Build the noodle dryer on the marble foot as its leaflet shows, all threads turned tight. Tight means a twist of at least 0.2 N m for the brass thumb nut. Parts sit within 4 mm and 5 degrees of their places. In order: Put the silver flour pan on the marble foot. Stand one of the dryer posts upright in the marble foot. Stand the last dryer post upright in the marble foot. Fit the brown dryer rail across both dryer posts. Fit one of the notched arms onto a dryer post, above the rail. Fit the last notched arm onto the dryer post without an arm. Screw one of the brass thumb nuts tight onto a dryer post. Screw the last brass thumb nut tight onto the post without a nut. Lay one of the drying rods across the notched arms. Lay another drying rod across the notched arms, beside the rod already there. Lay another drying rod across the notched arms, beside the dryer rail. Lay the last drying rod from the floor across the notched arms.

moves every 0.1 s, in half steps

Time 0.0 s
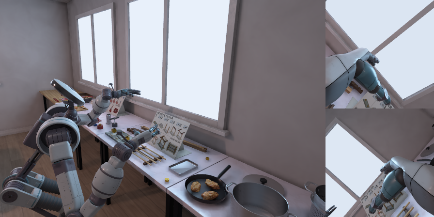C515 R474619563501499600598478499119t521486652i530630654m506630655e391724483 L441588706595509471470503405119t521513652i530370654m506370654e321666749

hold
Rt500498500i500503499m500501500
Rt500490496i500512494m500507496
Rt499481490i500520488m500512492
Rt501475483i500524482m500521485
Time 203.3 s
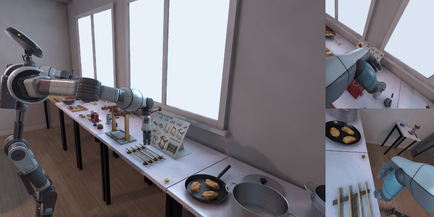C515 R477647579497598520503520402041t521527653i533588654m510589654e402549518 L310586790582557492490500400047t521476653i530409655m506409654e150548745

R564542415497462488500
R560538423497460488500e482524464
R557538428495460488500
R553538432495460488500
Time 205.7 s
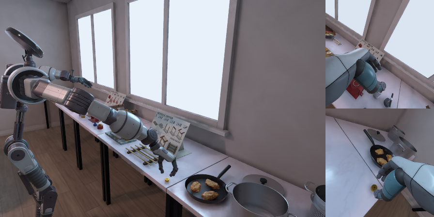C515 R509679536500600500593500464041t521527653i533588654m510589654e395562506 L310586790582557492490500400047t521476653i530409655m506409654e150548745

R498532498
R500540500
R502542502
R502538502
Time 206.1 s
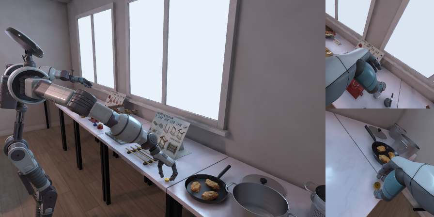C515 R509687536500600500593500464041t521527653i533588654m510589654e397564509 L310586790582557492490500400047t521476653i530409655m506409654e150548745

R500526500
R500516500
hold
hold
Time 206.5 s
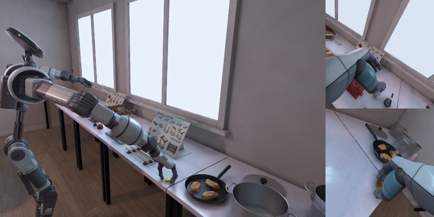C515 R509690536500600500593500464041t521527653i533588654m510589654e398566511 L310586790582557492490500400047t521476653i530409655m506409654e150548745

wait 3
Rt500503500i500497500m500497500
Rt500504500i500496500m500495500
Rt500504500i500496500
Rt500503500i500496500m500495500
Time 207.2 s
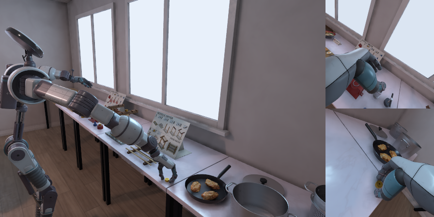C515 R509690536500600500593500464034t521531653i533585654m509584654e398566511 L310586790582557492490500400047t521476653i530409655m506409654e150548745

Rt500503500i500496500m500495500
Rt500503500i500496500m500495500
Rt500503500i500496500m500495500
Rt500503500i500496500m500495500
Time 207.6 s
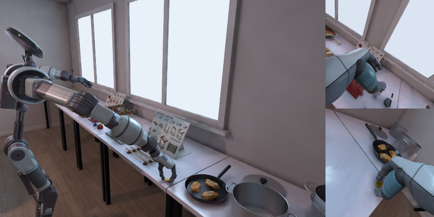C515 R509690536500600500593500464025t522534653i533580654m509579654e398566511 L310586790582557492490500400047t521476653i530409655m506409654e150548745

Rt500503500i500496500m500495500
Rt500504500i500496500m500495500
Rt500499500i500496500m499500500
Rt500501500i501500500m499499500
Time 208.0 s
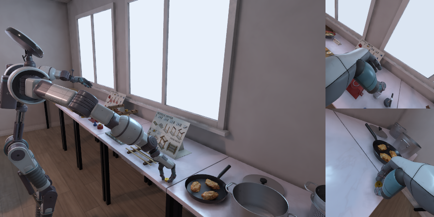C515 R509690536500600500593500464020t522535653i534576655m509575655e398566511 L310586790582557492490500400047t521476653i530409655m506409654e150548745

Rt500507498i500498499m499496498
Rt501515496i499496498m500493497
Rt501513497
Ri499495499
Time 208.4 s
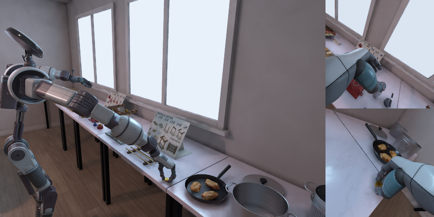C515 R509690536500600500593500464018t522537653i534576654m509574654e398566511 L310586790582557492490500400047t521476653i530409655m506409654e150548745

R500498500
R500494500
R498482500i499494498
R498468502
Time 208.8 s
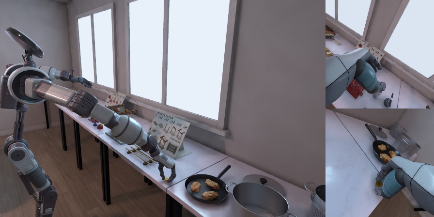C515 R509688536500600500593500464018t522537653i534576655m509574654e398565510 L310586790582557492490500400047t521476653i530409655m506409654e150548745

R499450512502498502500
R499438528505496506500t501513496m499493497
R497430549505496508500t502515496i499493498m499492497
R495430569507496509500t502517496
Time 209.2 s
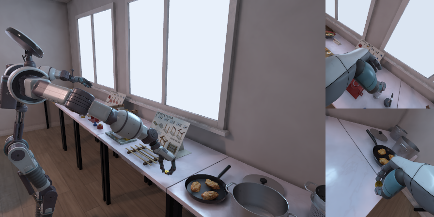C515 R509677541498600502594503466017t522537653i534576654m509574654e395562506 L310586790582557492490500401047t521476653i530409655m506409654e150548745

R490432583507494509500t502516496i499492498
R481436592507494509500
R474440597505496510500
R470444600505498508500e510478515
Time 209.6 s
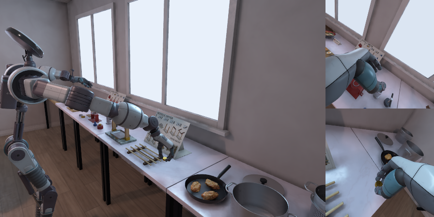C515 R505664559492599506595510469017t522538653i534576655m509574654e396558506 L310586790582557492490500400047t521476653i530409655m506409654e150548745

R466446600503498506500
R464446600503498506500
R460450599503498506500
R460450599502498504500
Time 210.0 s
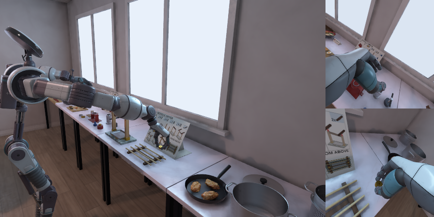C515 R498653580488599508595514471017t522538653i534576655m509574654e398555510 L310587790582557492490500400047t521476653i530409655m506409654e150548745

R456450597502498504500
R452452597502498504500e515478527
R450452598
R452450597500498502500
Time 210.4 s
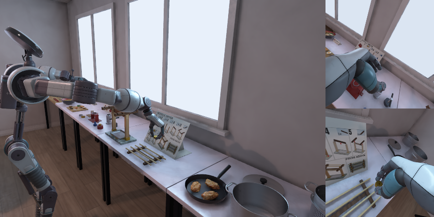C515 R488643600487599510595515472017t522538653i534576655m509574654e400551514 L310586790582557492490500400047t521476653i530409655m506409654e150548745

R452454597500498504500
R450454596
R448454596e521476546
R446454596e519474546
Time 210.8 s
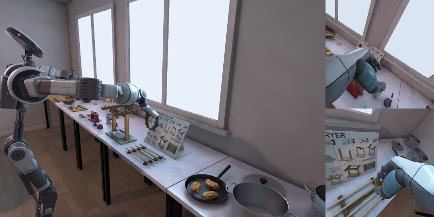C515 R478633620486598510595516473017t522538653i534576655m509574654e404547523 L310586790582557492490500400047t521476653i530409655m506409654e150548745

R443456594e519476552
R439456595e517474552
R439458593500500502500
R439460593
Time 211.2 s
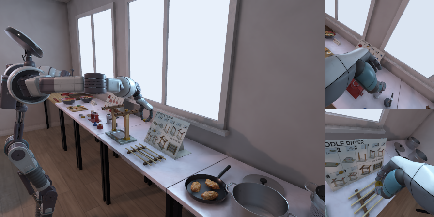C515 R466624639486598510595517473017t522538653i534576655m509574654e408542534 L310586790582557492490500400047t521476653i530409655m506409654e150548745

R439458595
R439458595i498491497
R437460593e514472573
R435460591e510468575
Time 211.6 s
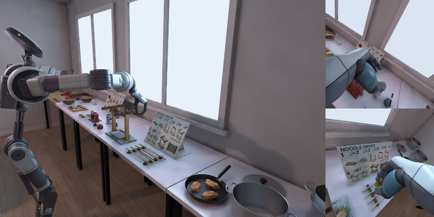C515 R453616658485598510595517472017t522538653i534576655m509574654e412538548 L310586790582557492490500400047t521476653i530409655m506409654e150548745

R431462590e508470578
R429464590500500500500
R429468588498500498500
R429464590
